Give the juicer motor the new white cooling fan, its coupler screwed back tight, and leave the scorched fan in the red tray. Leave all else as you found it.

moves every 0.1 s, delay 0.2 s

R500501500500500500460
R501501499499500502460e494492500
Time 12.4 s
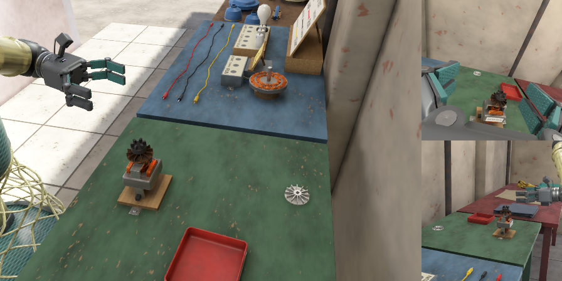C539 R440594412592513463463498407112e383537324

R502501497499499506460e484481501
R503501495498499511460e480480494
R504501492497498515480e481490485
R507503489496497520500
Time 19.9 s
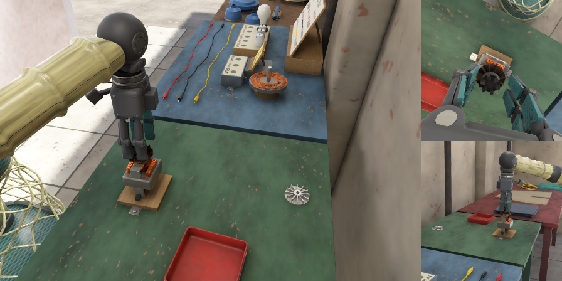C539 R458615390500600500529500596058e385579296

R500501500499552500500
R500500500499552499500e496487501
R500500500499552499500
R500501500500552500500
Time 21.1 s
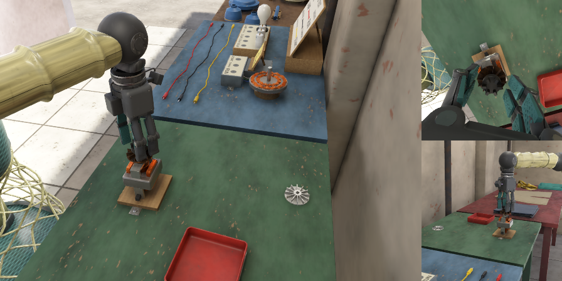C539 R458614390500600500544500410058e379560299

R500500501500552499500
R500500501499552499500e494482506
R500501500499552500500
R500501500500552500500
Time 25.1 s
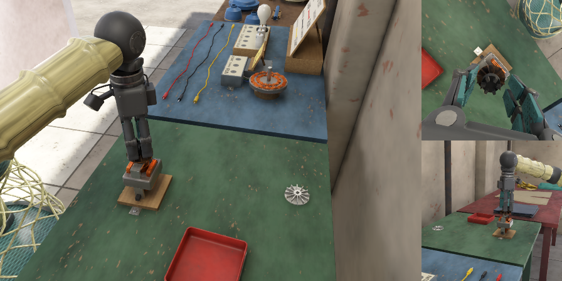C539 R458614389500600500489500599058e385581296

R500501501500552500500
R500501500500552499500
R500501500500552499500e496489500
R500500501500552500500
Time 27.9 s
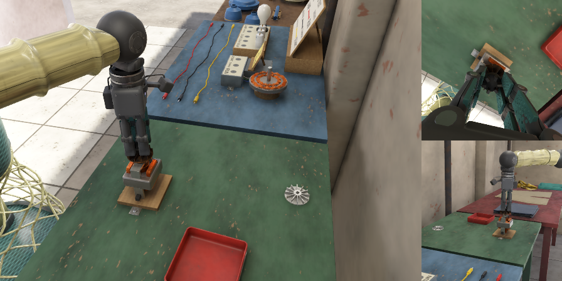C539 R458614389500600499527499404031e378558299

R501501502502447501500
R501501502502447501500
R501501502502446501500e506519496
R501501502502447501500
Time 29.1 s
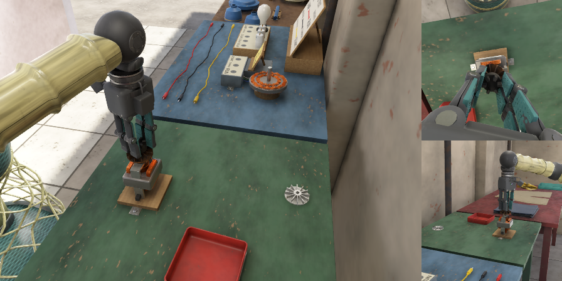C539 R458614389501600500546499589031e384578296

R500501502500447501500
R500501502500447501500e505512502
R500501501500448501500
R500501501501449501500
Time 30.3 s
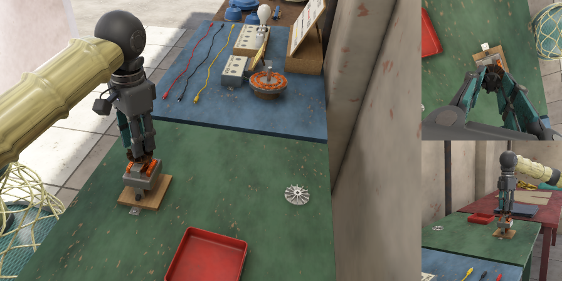C539 R458614389500600500451500587052e387584296

R500501500500552500500
R500501500500552500500
R500500500499552500500e496488500
R500500500499552500500
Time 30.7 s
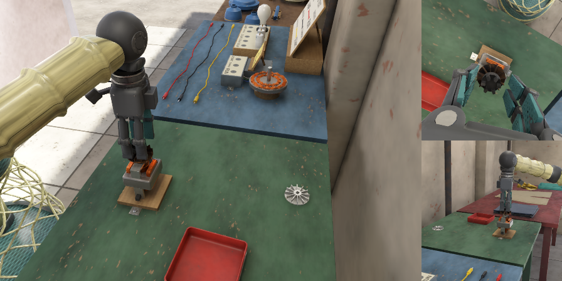C539 R458614389500600500527500596058e385579296

R500501501500552499500
R500500501500552499500e496486501
R499500500500552500500
R500502500499552500500e496487501
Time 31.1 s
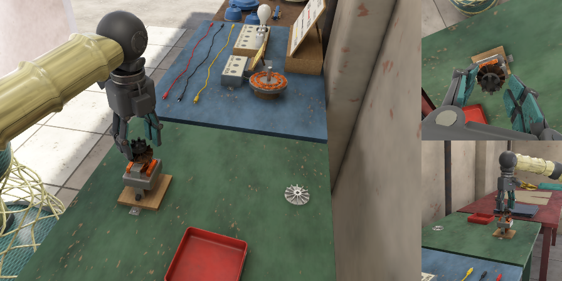C539 R458614389500600500588500548058e383574296

R500501500499553500500
R500500501500552499500
R500500500500552499500e495486502
R500501500500552500500
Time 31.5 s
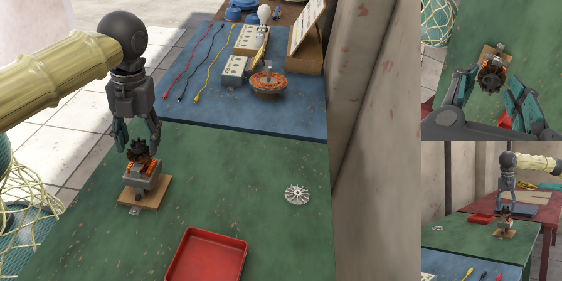C539 R458614389500600500596500470058e381567297

R500501500499552500500
R500500501499552500500e495483504
R500500501500552499500
R500502500500552499500
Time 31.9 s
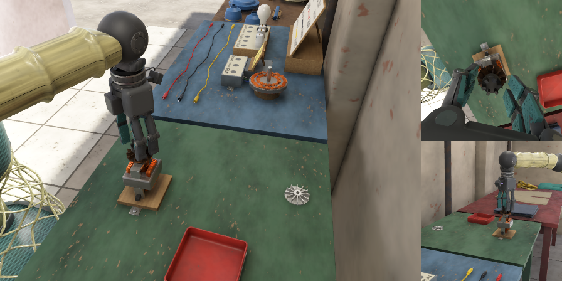C539 R458614389500600500546500411058e379561299

R499501500499552500500e494483505
R500500501499552500500
R501500500499552500500
R500501500500552499500
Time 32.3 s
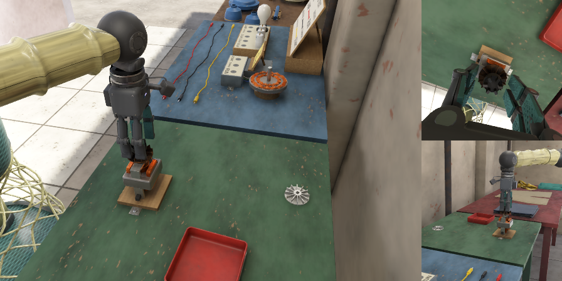C539 R458614389500600500468500405058e377553301

R499501500500547499464e494483506
R500500500500512500500
R500501500500471500500
R500502500500452500500
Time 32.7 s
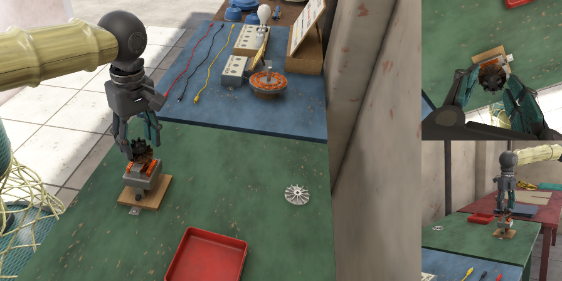C539 R458614389500600500424500435035e375547303

R501502501501447500500e508522493
R501502501501447500500
R501502501501447500500
R501502502501447501500
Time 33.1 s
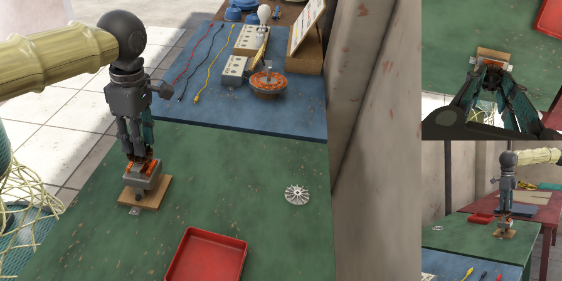C539 R458614389500600500489500401030e377555300

R501502502501447501500e507520495
R501502502501447501500
R501502502502446501500
R501502502502446501500
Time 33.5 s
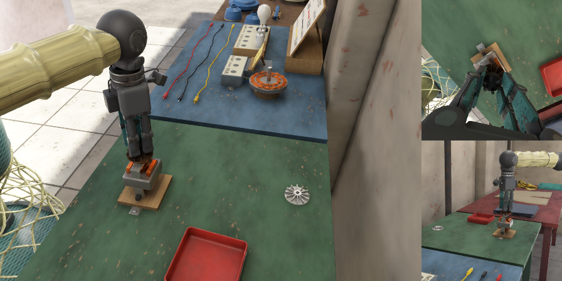C539 R458614389500600499563499422030e380562298

R501502502502447501500e505519496
R501502502502447501500
R501502502502447501500
R501502502501447501500e506516499
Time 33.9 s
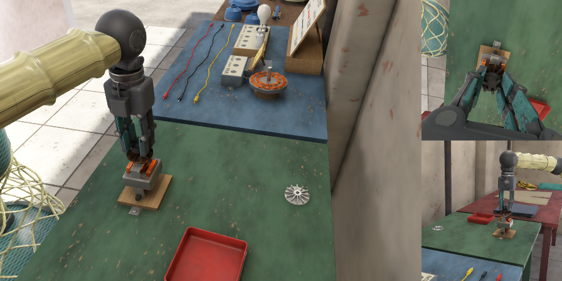C539 R458613389501600499600499491030e382569297

R500502502501447501500
R500501502501447501500
R500501502501447501500e506514501
R500501502500446501500
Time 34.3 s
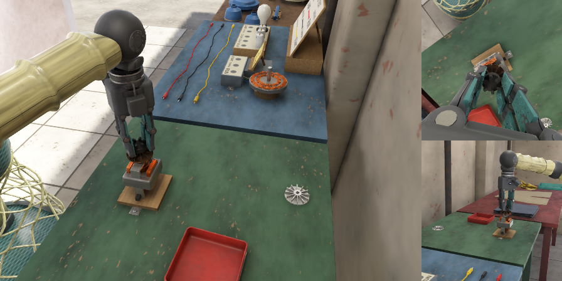C539 R458613389501600500576499565030e383575296

R500501502500446501500
R500501502500447501500e505513501
R500501502500447501500
R500501501500447501500
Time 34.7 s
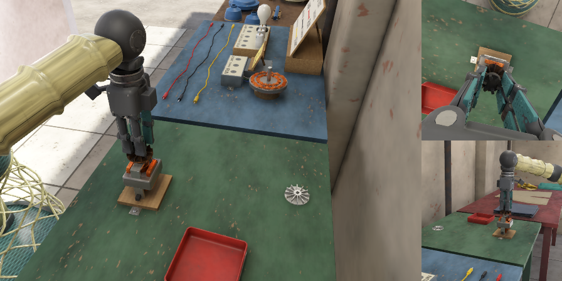C539 R458613389501600500507500600030e385581296

R500501501501448501500e504512501
R500501501501450501500
R500501501501466501500
R500501501501486501500
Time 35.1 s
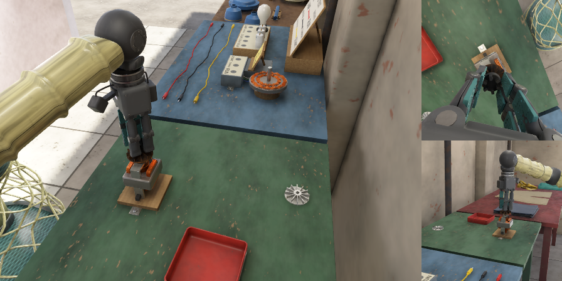C539 R458613389500600500435501576030e387585296

hold
hold
R500501501500522500527
R500501501500544500500e498492500
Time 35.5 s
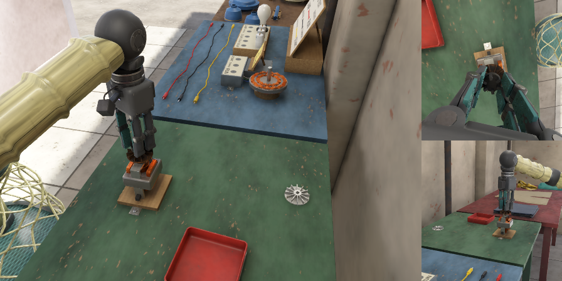C539 R458613389500600500426501568030e387586296

R500501501501551500500
R500502500500552500500
R500501500500552500500e497490500
R500500501500552500500
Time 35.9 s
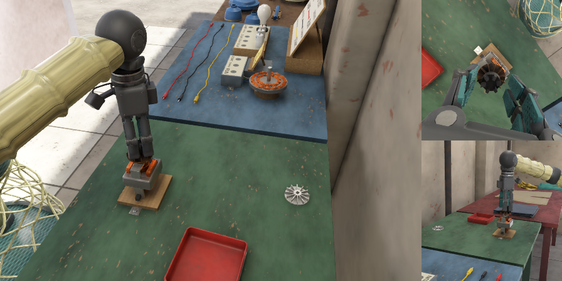C539 R458614389500600500489500599058e386581296

R500501500500552500500
R500501500499552500500e496488500
R500501500499552499500
R500501500500552499500
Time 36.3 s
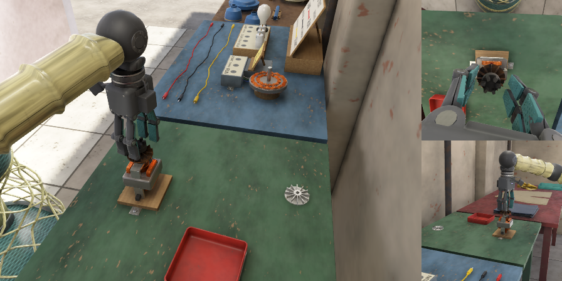C539 R458614389500600500564500577058e384577296

R499500500500552500500e495486500
R500500500500552500500
R501501501499552500500e496486502
R500501501499552500500
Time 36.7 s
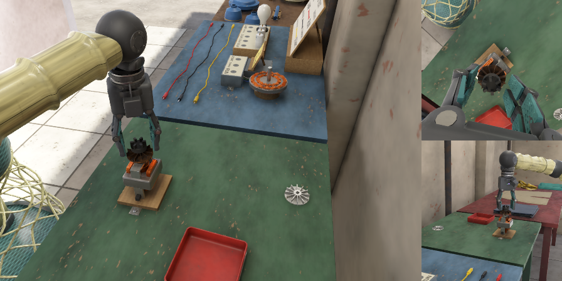C539 R458614389500600500600500509058e382571297

R500501500499552499500e495487501
R500500500500552499500
R500501500500552499500
R500501500499552500500
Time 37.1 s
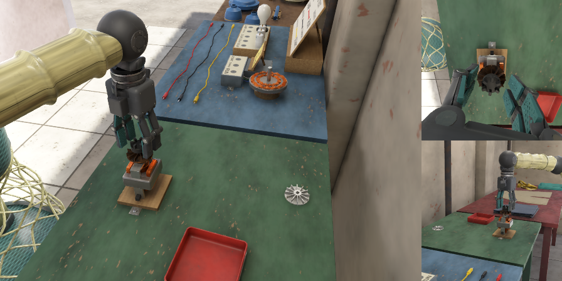C539 R458614389500600500576500435058e381565298

R499501501500552500500e495484504
R500501501500552499500
R500501500499552499500
R500500501499552500500e495483506
